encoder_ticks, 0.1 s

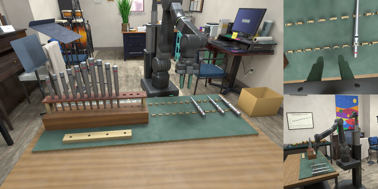R joints -8 19 94 -4 58 18, 509 -20 162, 17 -4 -98, 15 99 -1, 31. Torso joints 359. Base. Camera 1214 -416 541, -85 19 -48, 22 98 0
1962,2262,3116,2000,2709,2256,31,359,0,0,2048

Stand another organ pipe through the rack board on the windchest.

1903,2323,3042,2033,2804,2296,31,359,0,0,2048
